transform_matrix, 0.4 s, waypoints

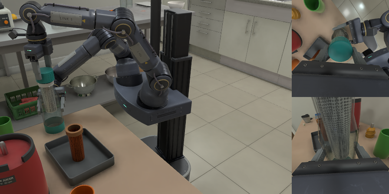R 555 182 105, 23 95 -21, 97 -24 0, 79. L 553 169 264, 0 0 -100, -62 -78 0, 66. Base. Camera 629 1156 659, -41 -78 -48, -89 46 1
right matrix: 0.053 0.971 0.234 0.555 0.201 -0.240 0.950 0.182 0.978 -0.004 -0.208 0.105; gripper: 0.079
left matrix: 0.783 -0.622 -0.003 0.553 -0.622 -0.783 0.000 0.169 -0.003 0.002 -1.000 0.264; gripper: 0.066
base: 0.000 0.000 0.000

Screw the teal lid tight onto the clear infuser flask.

right matrix: 0.055 0.970 0.235 0.555 0.203 -0.241 0.949 0.182 0.978 -0.004 -0.210 0.106; gripper: 0.069
left matrix: 0.781 -0.625 -0.006 0.552 -0.625 -0.781 0.004 0.169 -0.007 0.001 -1.000 0.246; gripper: 0.057
base: 0.000 -0.001 0.000
